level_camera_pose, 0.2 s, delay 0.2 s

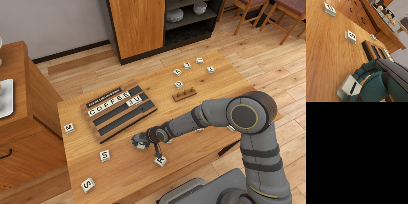R -53 778 266, 0 100 0, -96 0 27, 34, tips 13 14 104, 20 61 106, 5 61 105. Base. Camera 794, 0 84 55, 100 0 0
R487694317500600500404500527034t500500500i500500500m500500500 B500500500

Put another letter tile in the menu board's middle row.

R487686323500600500406500534016t501518497i499492498m500494498
